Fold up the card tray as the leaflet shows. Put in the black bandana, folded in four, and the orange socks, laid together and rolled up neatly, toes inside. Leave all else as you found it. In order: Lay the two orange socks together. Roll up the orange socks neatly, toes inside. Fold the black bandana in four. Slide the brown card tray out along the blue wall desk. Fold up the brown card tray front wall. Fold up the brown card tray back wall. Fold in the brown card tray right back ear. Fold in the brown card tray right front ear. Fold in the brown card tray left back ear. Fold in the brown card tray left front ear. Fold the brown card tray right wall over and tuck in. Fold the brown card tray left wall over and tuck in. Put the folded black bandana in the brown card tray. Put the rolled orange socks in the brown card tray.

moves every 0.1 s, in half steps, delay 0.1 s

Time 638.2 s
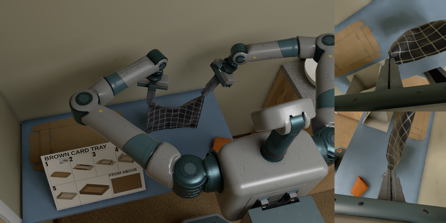C554 R552803495454588488460492591001e664722492 L489802480490599496600510500002e437732421

L502500494503454499500e498500499
R504502495 L502500494503454499500
L501500496503454499500
L503498497503454497500
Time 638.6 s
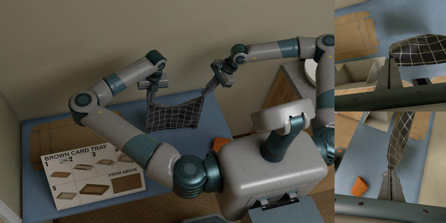C554 R552803495455588488460492591001e665723491 L489802479492600496597509524002e436732420

R501500496 L502500494503454497500
L502502494505454497500
R502502494 L502502494504454499500
L502502494503452499500
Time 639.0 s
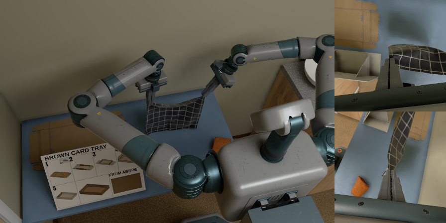C554 R552803495454588488460492591001e665723491 L489802479494600496586507550002e436733419

L502502494503452499500
R503500497 L502502494503454499500e500500500
L502502494503454499500
R502500494 L501500496503454499500
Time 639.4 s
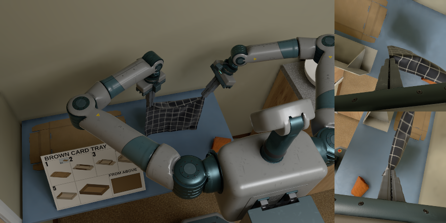C554 R552804494455588488460492591001e665723491 L489803478496600496566505575002e435734418

R502500494 L501500496503454497500
R502502494 L501500496505454497500
L502502494504454499500
L502502494503454499500
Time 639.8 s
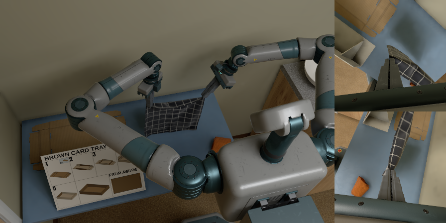C554 R552804494454588488460492591001e665723491 L489804478498600497546503589002e434734416

R504500495 L502502494503456499500
L502502494503460499500
L503502497503468499500
R501500496 L503500497503474499500
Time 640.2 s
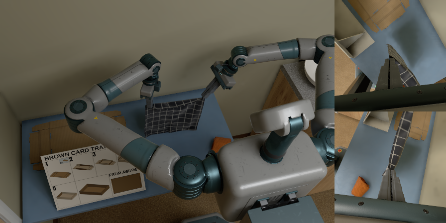C554 R552804494454588488460492591001e665723491 L489804477499600498521502598002e433736415

hold
hold
L503498499500498500500
hold
